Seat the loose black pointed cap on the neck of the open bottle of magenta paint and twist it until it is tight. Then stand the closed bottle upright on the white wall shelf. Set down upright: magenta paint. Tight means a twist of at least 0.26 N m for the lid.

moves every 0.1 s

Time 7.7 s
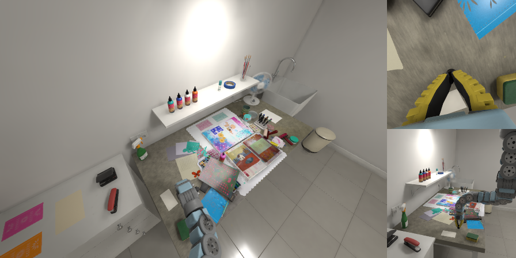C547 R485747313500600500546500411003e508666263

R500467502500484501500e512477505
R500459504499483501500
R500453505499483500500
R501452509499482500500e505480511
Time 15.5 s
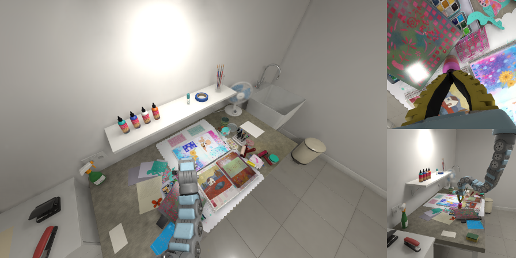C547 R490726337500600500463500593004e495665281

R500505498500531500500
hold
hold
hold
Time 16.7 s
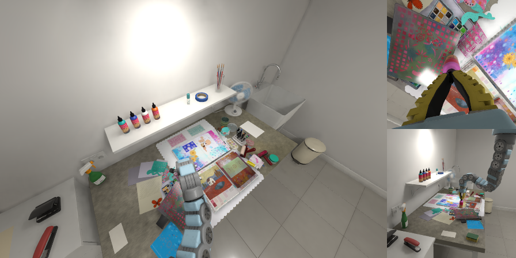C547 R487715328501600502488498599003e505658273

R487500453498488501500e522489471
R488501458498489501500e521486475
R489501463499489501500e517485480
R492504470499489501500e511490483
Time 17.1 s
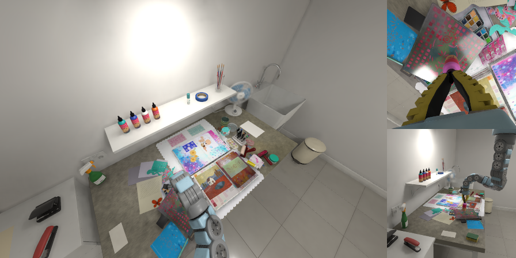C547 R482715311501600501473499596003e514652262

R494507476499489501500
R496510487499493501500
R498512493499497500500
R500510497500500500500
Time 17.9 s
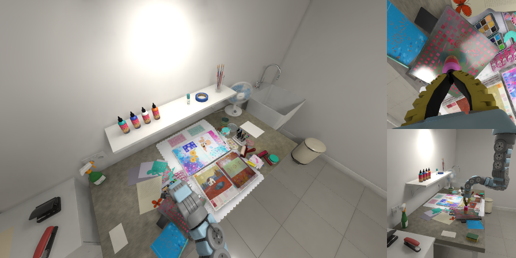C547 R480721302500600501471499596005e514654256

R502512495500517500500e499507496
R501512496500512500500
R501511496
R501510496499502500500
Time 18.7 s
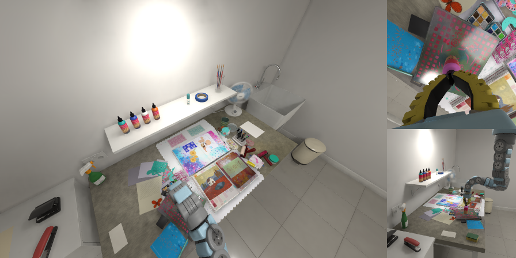C547 R480721301500600501489499599008e513656255

R501514495499511500500
R501515494499511500500
R501515495500513500500e500504498
R500501497500500500500e500500500
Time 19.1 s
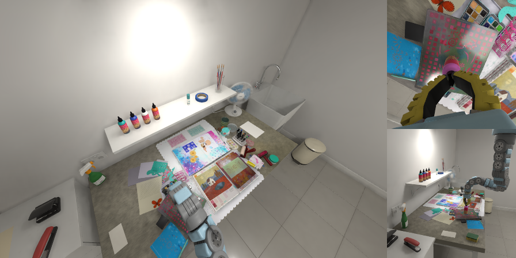C547 R480722301500600501502499600009e513656254

R500500497499496500500e498503499
Re498503500
hold
hold
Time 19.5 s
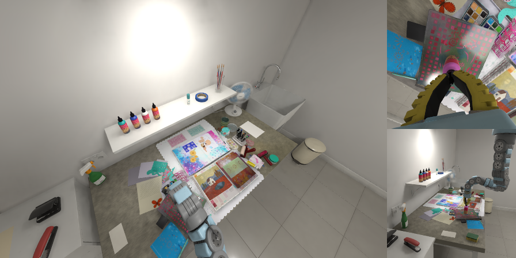C547 R480721301500600501501499600006e513657255

R500509497500503500500
R500511496500506500500e502501499
R500512495500508500500e503499500
R500513496500509500500e502500499
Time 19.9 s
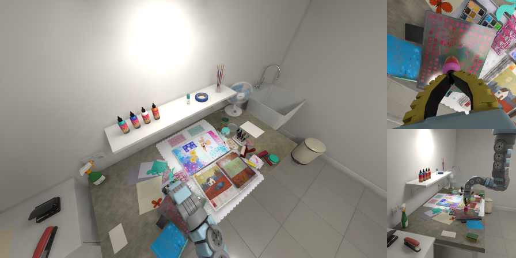C547 R480721301500600501507499600007e513655254

R500512495499510500500
R500511496499512500500
R500511496499512500500
R500511496499511500500
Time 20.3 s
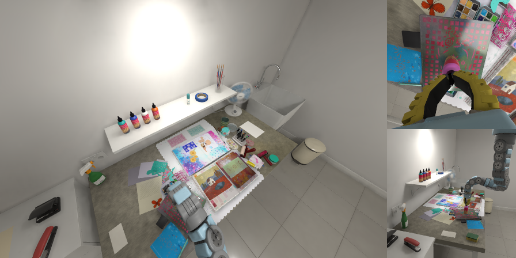C547 R480722301500600501522499598008e513656254

R500511497500508500500
hold
R500510497
hold
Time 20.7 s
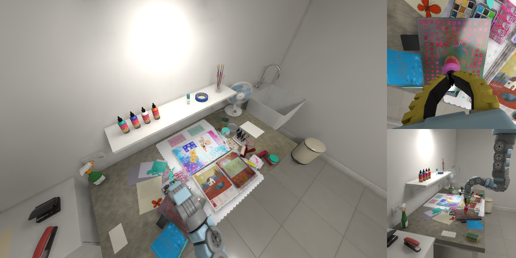C547 R480722301501600501528499596008e512657254

hold
R500511497499504500500e501501500
R500512497499507500500e502500500
R500512496500509500500e502500499
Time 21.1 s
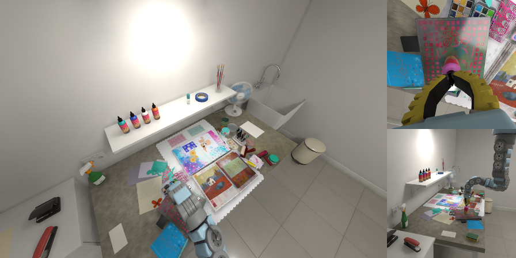C547 R480722301500600501532499595008e513656254

R500512496500509500500e501502498
R501512496499510500500e499505498
R501512497499512500500e498507498
R500512497499513500500
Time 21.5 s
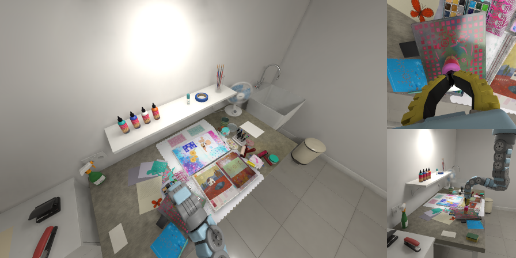C547 R480722301500600501544499590008e513656254

R500512496499512500500
R501512496500508500500
hold
hold
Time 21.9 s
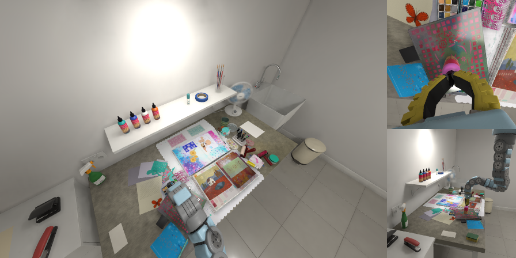C547 R479722301500600501553499585008e513657253

R501502499499500500500
R501492502499498500500e505489508
R500482511499496500500e507479518
R500472523500494500500e503479526
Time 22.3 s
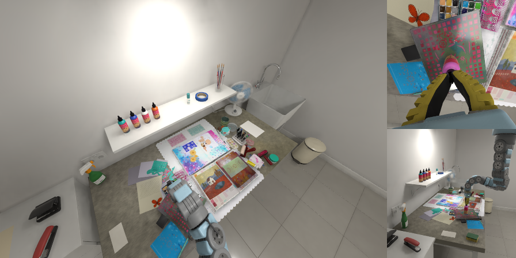C547 R480717303500600500550500586004e514652258

R499471538500494500500e496482535
R499475550500494500500e489484544
R498480558500493500500e483486547
R498484560501493499500e478486546
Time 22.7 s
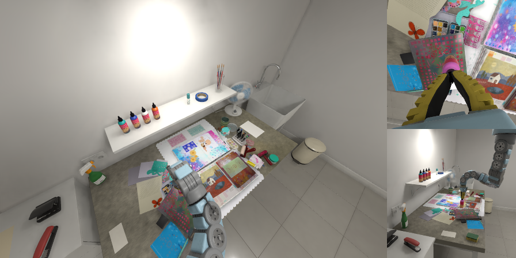C547 R480707323499600499541501591003e511646276

R498486559502494499500e476484543
R499485558502494499500
R499482553502494498500
R498480548502495498500
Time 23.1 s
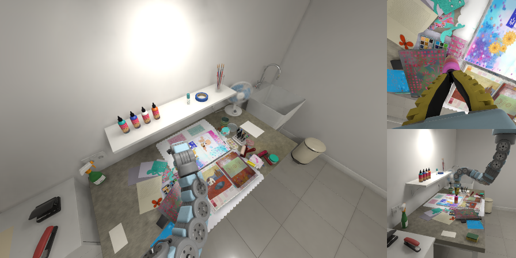C547 R479701345498600498534502594003e498639295

R498479544502495498500
R497477538502495499500
R497475532502496499500
R499474530501496498500
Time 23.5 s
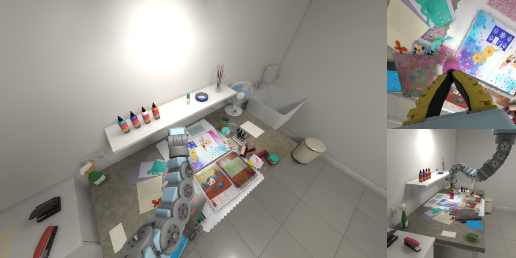C547 R478691365499600500526500597003e485630308

R498469529501495499500
R497465527501495499500
R499460525500495499500
R497451524500494499500
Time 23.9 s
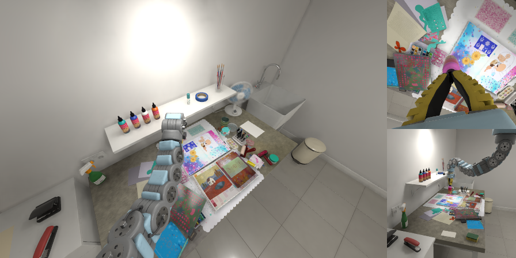C547 R477676377499600500519500598003e475616320

R497444521500494499500
R498444516500494500500e487452518
R498447511500494500500e485450514
R498451507499494500500e486449510
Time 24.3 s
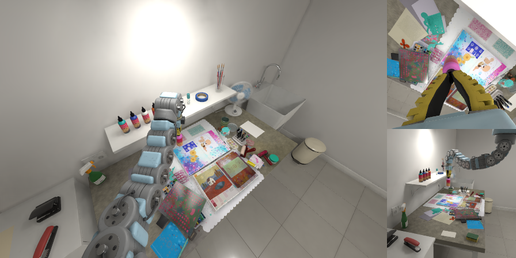C547 R476651384500600501509499600003e469595328

R499454506499494500500e489452509
R500460504500494499500e489455504
R499467502500493499500
R498473502500495500500
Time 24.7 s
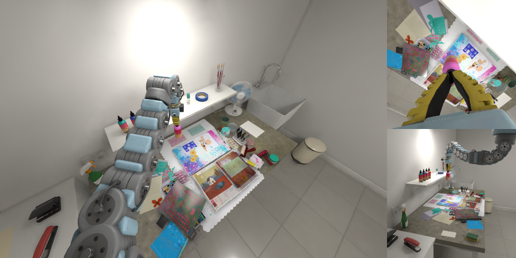C547 R475633386500600501499499600003e464576330

R501484501499497500500
R499492501
hold
hold
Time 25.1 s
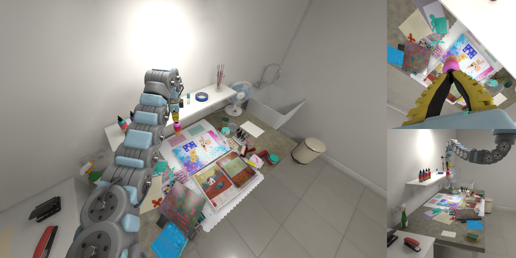C547 R475629386500600500497500600003e465573331

hold
hold
B505500504
B513500510
B522500517
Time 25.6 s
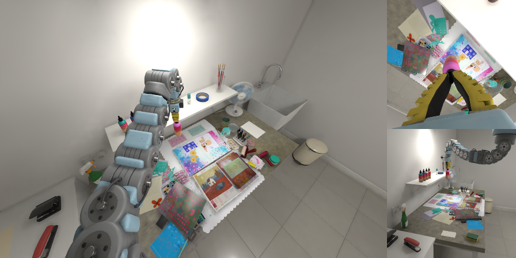C547 R475629386500600500497500600003e465573331

Re495477499 B530500523
B538499528
B545498533
B552496538
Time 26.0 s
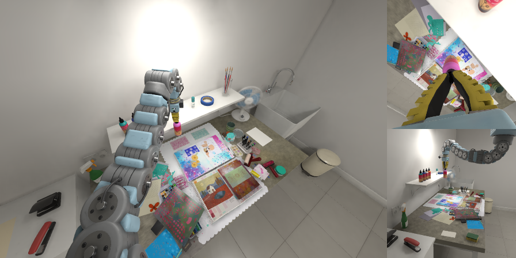C547 R475629386500600500497500600003e465573331

B557494542
R501499500 B561493546
B564490548
B566487549
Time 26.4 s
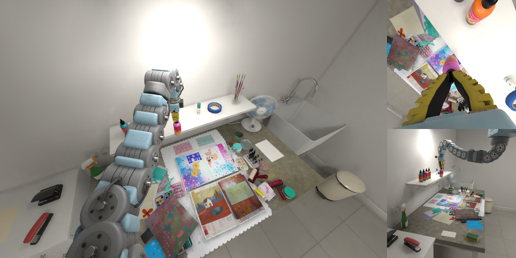C547 R475628386500600500497500600003e465573331

B567485550
B566482550
B563479549
B560478547
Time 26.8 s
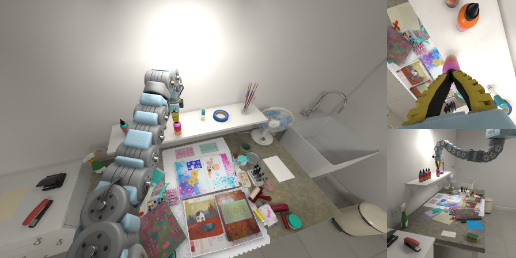C547 R475629386500600500497500600003e466573332

B555478544
B550478541
B544479537
B537480532
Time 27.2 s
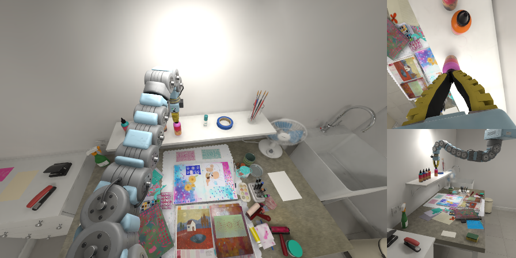C547 R475629386500600500497500600003e465573331

B530482526
B523486520
B516491514
B508495508
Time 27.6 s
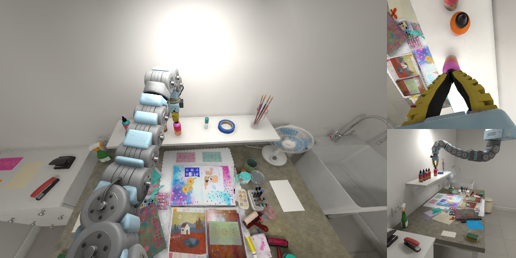C547 R475629386500600500497500600003e465573331

hold
hold
hold
hold
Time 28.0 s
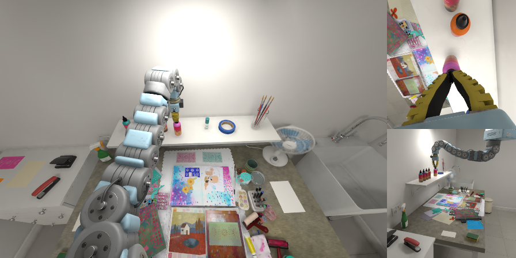C547 R475629386500600500497500600003e465573331

hold
R500501500
R500503500
R500504500
R500505500
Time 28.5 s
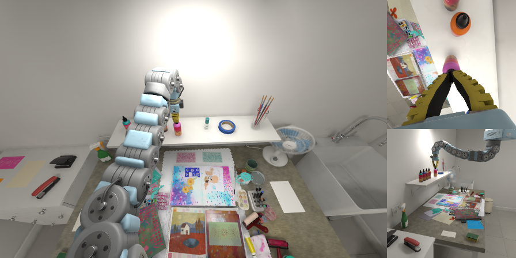C547 R475630386500600500497500600003e465574331

R500506500
R500506500
R500505500
R500505500
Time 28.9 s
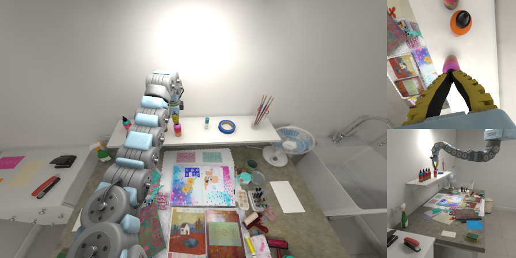C547 R475632386500600500497500600003e465575331

R500506500
R500506499
R500500499
hold
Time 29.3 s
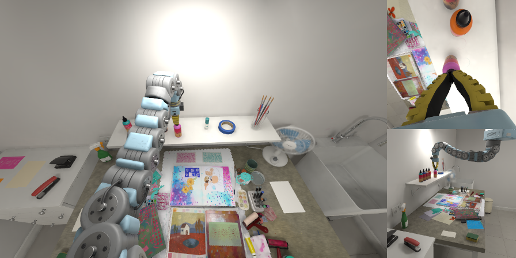C547 R475633386500600501497499600003e465576331

hold
hold
hold
hold
R500500500500500500540
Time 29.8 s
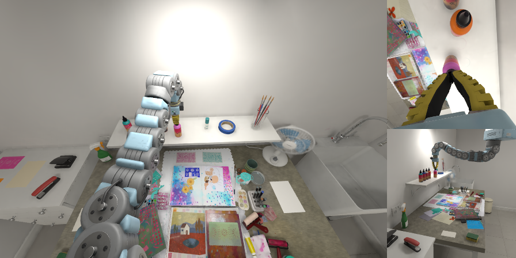C547 R475633386500600501497499600003e465576331

R500500500500500500540
R500500500500500500540
R500500500500500500536
hold
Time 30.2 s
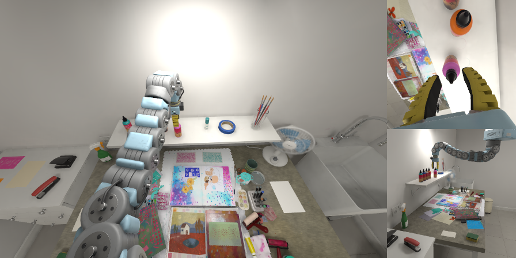C547 R475633386500600501497499600055e465576331

hold
hold
hold
R500498500
R500489500e497484499
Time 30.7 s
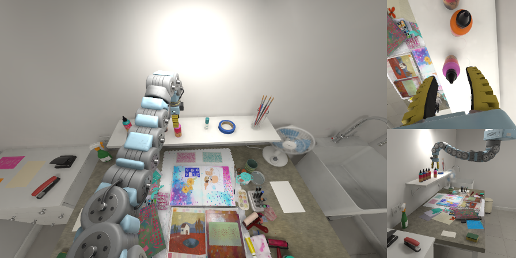C547 R475633386500600501497499600061e465576331

R500479499500500500531
R499468498
R500463496
R500466489
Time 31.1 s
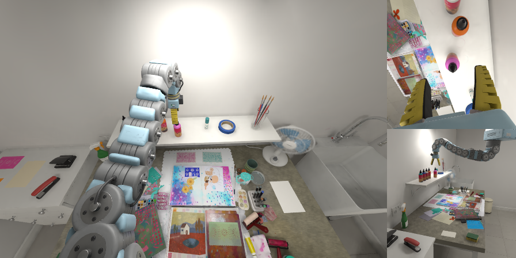C547 R475620385500600501497499600091e463565330

R500471483
R500480481
R500487484
R499494490
